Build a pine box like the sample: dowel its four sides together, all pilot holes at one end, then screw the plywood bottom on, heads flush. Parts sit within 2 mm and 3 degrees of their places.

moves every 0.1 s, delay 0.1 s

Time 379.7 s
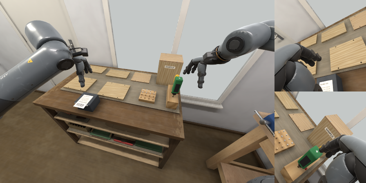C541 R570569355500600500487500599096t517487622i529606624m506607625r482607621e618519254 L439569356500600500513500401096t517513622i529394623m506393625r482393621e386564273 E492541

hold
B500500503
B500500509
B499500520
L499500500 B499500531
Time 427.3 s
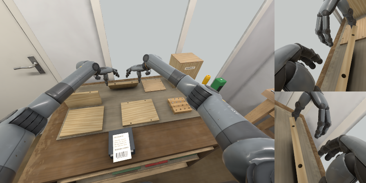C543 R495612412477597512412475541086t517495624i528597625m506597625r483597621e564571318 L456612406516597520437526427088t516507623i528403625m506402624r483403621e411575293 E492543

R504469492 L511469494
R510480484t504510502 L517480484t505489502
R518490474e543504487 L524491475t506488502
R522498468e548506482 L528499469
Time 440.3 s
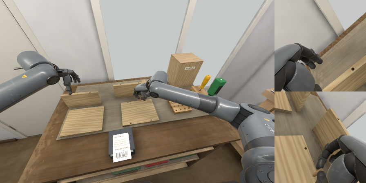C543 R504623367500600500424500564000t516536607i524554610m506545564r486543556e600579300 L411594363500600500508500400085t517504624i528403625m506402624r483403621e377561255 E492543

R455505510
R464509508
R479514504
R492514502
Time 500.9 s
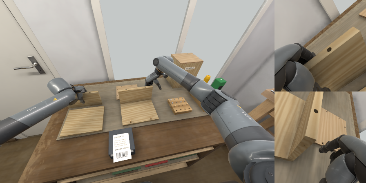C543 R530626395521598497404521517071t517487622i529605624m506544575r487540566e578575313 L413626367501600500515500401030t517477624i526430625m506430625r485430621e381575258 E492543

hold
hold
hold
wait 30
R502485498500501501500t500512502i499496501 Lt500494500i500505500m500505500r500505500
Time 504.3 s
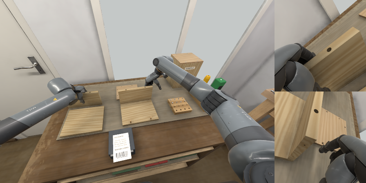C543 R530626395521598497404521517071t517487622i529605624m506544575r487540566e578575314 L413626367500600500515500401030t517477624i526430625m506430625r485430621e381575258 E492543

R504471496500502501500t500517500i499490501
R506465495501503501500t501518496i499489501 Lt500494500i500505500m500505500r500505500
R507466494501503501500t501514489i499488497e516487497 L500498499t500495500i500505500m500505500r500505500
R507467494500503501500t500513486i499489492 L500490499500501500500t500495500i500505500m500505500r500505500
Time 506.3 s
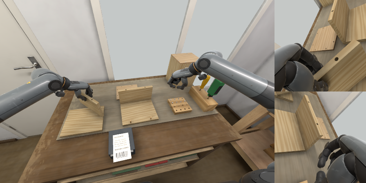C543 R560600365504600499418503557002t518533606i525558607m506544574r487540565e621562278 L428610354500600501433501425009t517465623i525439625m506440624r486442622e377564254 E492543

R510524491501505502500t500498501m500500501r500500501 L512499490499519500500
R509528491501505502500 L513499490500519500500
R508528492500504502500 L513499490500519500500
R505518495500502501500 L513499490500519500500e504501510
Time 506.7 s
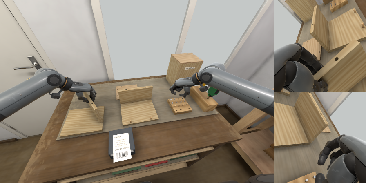C543 R564611361501600500423500563007t517530607i525563609m506544575r487540567e625561269 L434610350501600501415501447009t517465623i525439625m506440624r486442622e378566256 E492543

L513499491500519500500
L514500491500519500500
R500500500 L514499491500519500500
L514499490499519500500
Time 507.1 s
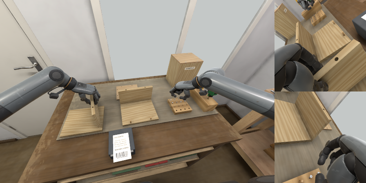C543 R565614361500600500423500564007t517530607i525563609m506544575r487540567e625561267 L440611346501600501404501474009t517465623i525439625m506440624r486442622e380567260 E492543

L514499491500519500500
L516499491500519500500t508457475r501510495
L516499491500518500500
L516499492500519501500
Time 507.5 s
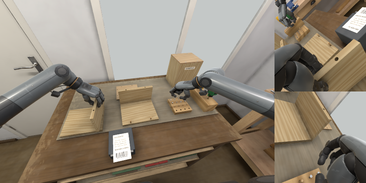C543 R565614361500600500423500564007t517530607i525563609m506544575r487540567e625561267 L446610342501600500400501502009t517465623i525439625m506440624r486442621e383569265 E492543

L517500491500519501500
L518499492500519500500r501508497
L518499492500518500500
L518499492500518500500
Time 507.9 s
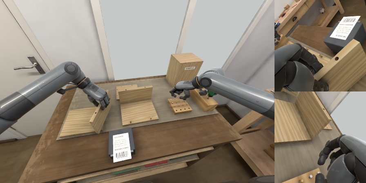C543 R565614361500600500423500564007t517530607i525563609m506544575r487540567e625561267 L453610338501600500405500530009t518465623i525439625m506441624r487443621e387571272 E492543

L519500492499519500500e513500517
L520499493500519500500
L520499493500519500500
L520499493500519500500
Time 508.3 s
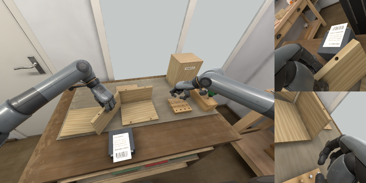C543 R565614361500600500423500564007t517530607i525563609m506544575r487540567e625561267 L462610335501600500417500556009t518465623i525439625m506441624r487443621e393572279 E492543

L520499493500519500500
L521499493500519500500
L522499493500519500500
L524499493500518500500e520494518
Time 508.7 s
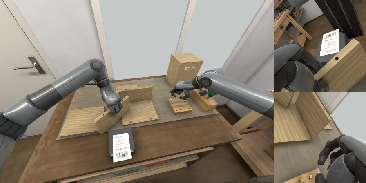C543 R565614361500600500423500564007t517530607i525563609m506544575r487540567e625561267 L471610332501600500436501577009t518465623i525439625m506441624r487443621e401573286 E492543

L526499494500518500500e520486519
L530499496500519500500e526486521
L535499498500519500500e531483522
L543499501500516500500e538480523
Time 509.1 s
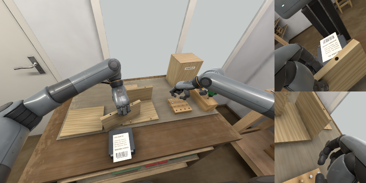C543 R565614361500600500423500564007t517530607i525563609m506544575r487540567e625561267 L483610330500600499460501592009t518465623i525439625m506441624r487443621e410569294 E492543

L549499505501513500500e547481523
L545500506500510499500e545488517
L536501506500507499500
L521506504501504500500
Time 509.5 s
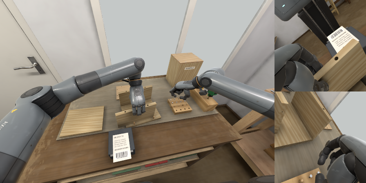C543 R565614361500600500423500564007t517530607i525563609m506544575r487540567e625561267 L501611332500600499478501598009t518465623i525439625m506441624r487443621e428562303 E492543

L509510501
L502508500
Lt505457475r501508496
hold
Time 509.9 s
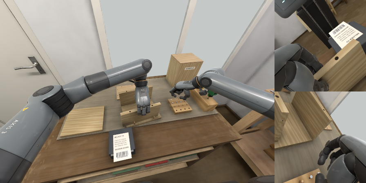C543 R565614361500600501423500564007t517530607i525563609m506544575r487540567e626561268 L506612334500600501481499598009t518465623i525439625m506441624r487443621e436562305 E492543

hold
L500506500
hold
R501501501
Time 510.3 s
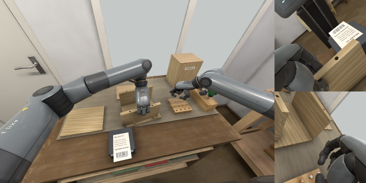C543 R565614361500600501423500564007t517530607i525563609m506544575r487540567e625561268 L506612333500600501481499598009t517465623i525439625m506441624r487443621e435562305 E492543

R501501502
hold
hold
hold
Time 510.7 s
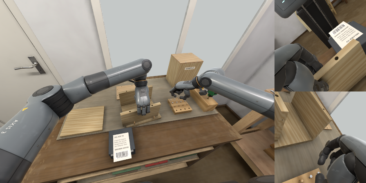C543 R565614361500600500423500564007t517530607i525563609m506544575r487540567e625562268 L506612333500600501481499598009t517465623i525439625m506441624r487443621e435562305 E492543

hold
hold
hold
hold
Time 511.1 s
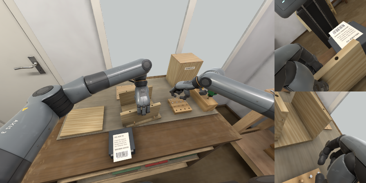C543 R565614361500600501423500564007t517530607i525563609m506544575r487540567e625562268 L506612333500600501480499598009t517465623i525439625m506441624r487443621e435562305 E492543

hold
hold
hold
hold
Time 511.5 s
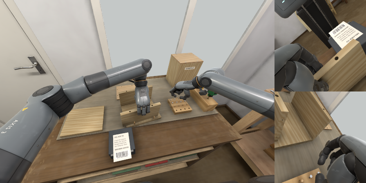C543 R565614361500600501423500564007t517530607i525563609m506544575r487540567e625562268 L506612333500600501480499598009t517465623i525439625m506441624r487443621e435562305 E492543

L500503501499495500500t503470487i498520492m500508497r500505498
L500501502499491500500t500493498i500505499m500502499r500501500
L500500502500493500500t500501500i500499500m500499500r500499500
L499501501500496500500t500501500i500498500m500499500
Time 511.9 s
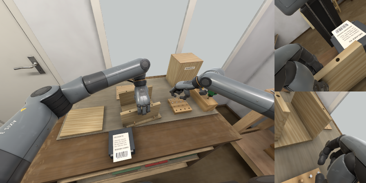C543 R565614361500600500423500564007t517530607i525563609m506544575r487540567e625562267 L506612334500600500473500596011t517467623i525439625m506440624r486442621e434562304 E492543

L499501500500496500500t501501500i500497500m500498500r500499499
L499502501499495500500i500497500m500498500r500498500
L499510501t500506500i501494500m500493500r499493500
L500519500t500511500i501492500m500490500r499492500
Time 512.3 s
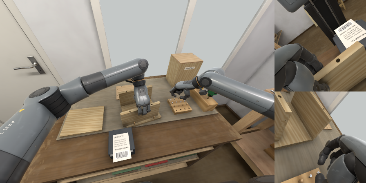C543 R565614361500600500423500564007t517530607i525563609m506544575r487540567e625562267 L505613334500600500468500595016t517469624i525436625m506438624r486439621e433563304 E492543

L500522500t500509500i501494500m500493500r499489500
L500519500t500504500m500496500r499493500
L500512500r500497500
hold
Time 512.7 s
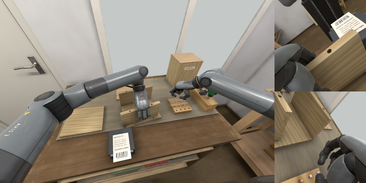C543 R565614361500600500423500564007t517530607i525563609m506544575r487540567e625561267 L505621334500600499468501595033t517478624i526429625m506429624r485429621e433567303 E492543

hold
hold
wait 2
Lt500495500i499505500m500504500r500504500
Lt500494500i499506500m500505500r500505500
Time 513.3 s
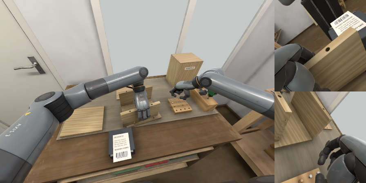C543 R565614361500600500423500564007t517530607i525563609m506544575r487540567e625562267 L505622334500600499468501595033t517478624i526429625m506429624r485429621e433568303 E492543

Li499506500m500505500
Lt499496500i499506500m500505500r500505500
Lt499496500i499506500m500505500r500505500
Lt500496500i499506500m500505500r500505500
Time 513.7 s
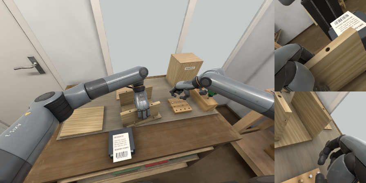C543 R565614361500600500423500564007t517530607i525563609m506544575r487540567e625562267 L505622334500600500468501595020t517472624i525435625m506434625r486434621e433568303 E492543

Lt500495500i499507499m500505500r500505500
Lt501500500i500502499m500505500r500505500
Lm500505500r500505500
Lt501493498i500505498m500501499r501506500
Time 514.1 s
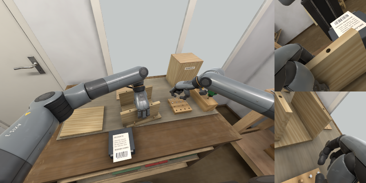C543 R565614361500600500423500564007t517530607i525563609m506544575r487540567e625562267 L505622334500600500468501595013t517470624i525440625m506440625r486440621e433567303 E492543

Lt502473490i499515495m500505497
Lt505457479i498524490m500509495r500506498
Lt507452473i498527487m500512494r501508496
Li498528486r501509496
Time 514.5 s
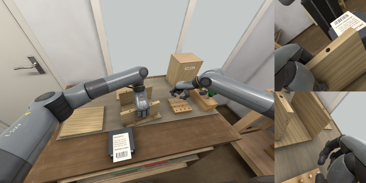C543 R565614361500600500423500564007t517530607i525563609m506544575r487540567e625562267 L505622334500600500468500595010t517468623i525442625m506442624r487443622e433567303 E492543

L500497500m500513494
L500491500
L500484501i498529485e498491501
L500480501e499488502
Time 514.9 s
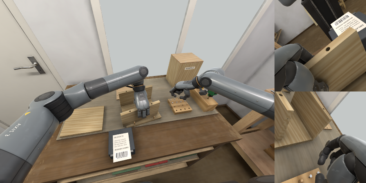C543 R565614361500600500423500564007t517530607i525563609m506544575r487540567e625562267 L505620334500600499468501595009t516467623i525441625m506442624r487443622e433567303 E492543

L503481499
L509488497
L512496496
L513501495
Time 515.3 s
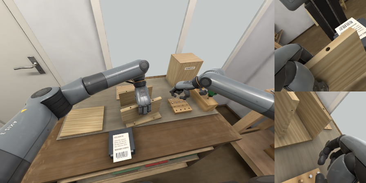C543 R565614361500600500423500564007t517530607i525563609m506544575r487540567e625562267 L507613334500600500468500595009t516467623i525441625m506442624r487443622e434563304 E492543

L510501496
L505500498
L501500499501500499500
hold
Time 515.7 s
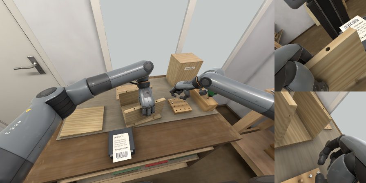C543 R565614361500600500423500564007t517530607i525563609m506544575r487540567e625562267 L511614332500600499468501595009t516467623i525441625m506442624r487443622e437564305 E492543

hold
L500500499498504500500
L499502499496507500500
L500503499497505500500
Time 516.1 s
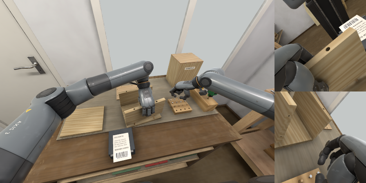C543 R565614361500600500423500564007t517530607i525563609m506544575r487540567e625562267 L511614332501600499470501595009t516467623i525441625m506442624r487443622e437564305 E492543

L500504500
hold
hold
hold
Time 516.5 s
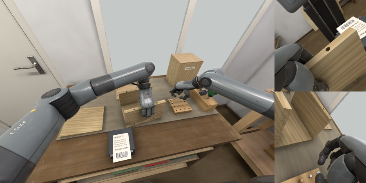C543 R565614361500600500423500564007t517530607i525563609m506544575r487540567e625562267 L511616332500600496474504597009t516467623i525441625m506442624r487443622e439565305 E492543

hold
L500501500
L500503500500501500500
L500504500
L500503499
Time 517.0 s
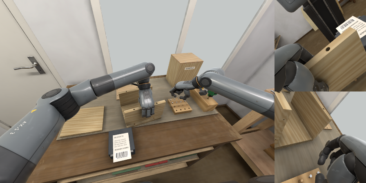C543 R565614361500600500423500564007t517530607i525563609m506544575r487540567e625562267 L511617332500600496475504597009t516467623i525441625m506442624r487443622e440565305 E492543

L500505499
L499507500
L500510500
L500512500t508455474m500512494r501510496
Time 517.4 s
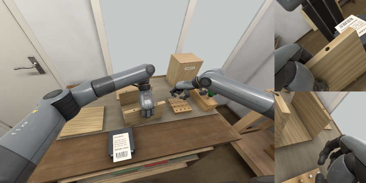C543 R565614361500600500423500564007t517530607i525563609m506544575r487540567e625562268 L511618332500600496475504597009t516467623i525441625m506442624r487443622e440566305 E492543

L500514500
L500517500
L500518500e501505499
L500519500i498528486m500512494r501508497e501505499
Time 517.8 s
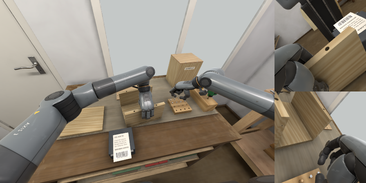C543 R565614361500600501423500564007t517530607i525563609m506544575r487540567e625562268 L511621332501600497475503597009t517467623i525442625m506442624r487444621e440568305 E492543

L499519500e501506499
L499519500
hold
hold
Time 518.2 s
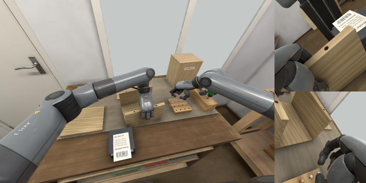C543 R565614361500600501423500564007t517530607i525563609m506544575r487540567e625562268 L511622333501600497475503597009t517468623i525442625m506443623r487444621e440567305 E492543

hold
hold
R500521502 L499509500t503474490i499515494m500506497r500504498
R500540502 L499502500t500499500i500501500m500501500r500501500
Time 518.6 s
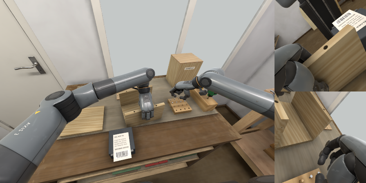C543 R565614361500600501423500564007t517530607i525563609m506544575r487540567e625562268 L511623333501600497475503597009t517468623i525442625m506442623r487444621e440568305 E492543

R500541502 L500500501t500501500i500499500m500499500r500499500
R500528501 L500498501t500501500i500498500m500498500r500498500
R500514499 L499491500t500501499i500498499r500498500
L499481499t500502500i500498500m500498500r500497500
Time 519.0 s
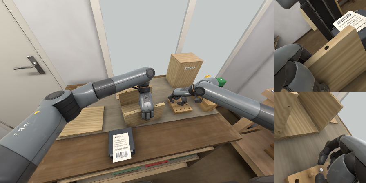C543 R565628361500600500423500564007t517530607i525563609m506544575r487540567e624569268 L511622332500600496475504597014t517470624i525439625m506441624r486442622e440567304 E492543

L500470499t500507499i501491499m500492500r499490499
L500463500t500511500i501487500m500486501r499484499
L498460500500499500500t500514500i502484500m500482501r498481500e495481502
L495463500499497500500t500516500i502483500m500481500e492481501
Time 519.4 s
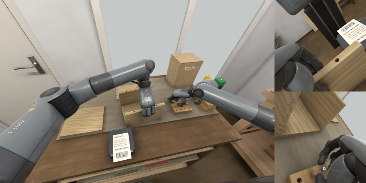C543 R565630361500600500423500564007t517530607i525563609m506544575r487540567e624569268 L511610332500600497475503597027t517476623i525432624m506433624r486433621e439563305 E492543

L487475500499493499500t500517500i502483500m500481500r499484500
L478488501499488498500t500518500i502482500m500481500r498482500
L466496502499482497500t500513500i501487500r499484500
L457499502498478497500t500508500
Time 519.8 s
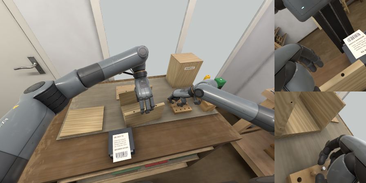C543 R565630361500600500423500564007t517530607i525563609m506544575r487540567e624570268 L505599332502600496465504594070t517496624i528410625m506409625r484412622e431558304 E492543

R499500500 L450500501498476497500e442504475
L449500501499477497500e444500470
L448500502499477497500e450501467
L448500502498478497500e455501464
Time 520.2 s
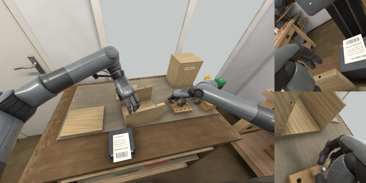C543 R565630361500600500423500564007t517530607i525563609m506544575r487540567e624570268 L486599333508600496436508576085t517504623i528403625m506402625r483403622e407560294 E492543

L448501502498478497500e459498461
L448501502499478497500e463496459
L447500502499478497500e467492458
L448500501498478497500e473489460
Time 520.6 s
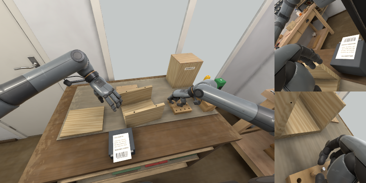C543 R565630361500600500423500564007t517530607i525563609m506544575r487540567e624570268 L463599334514599498415513550085t517504623i528403625m506402625r483403622e389560277 E492543

L448500502498478497500
L449500502499478497500
L449500501499478497500
L448501501499478498500
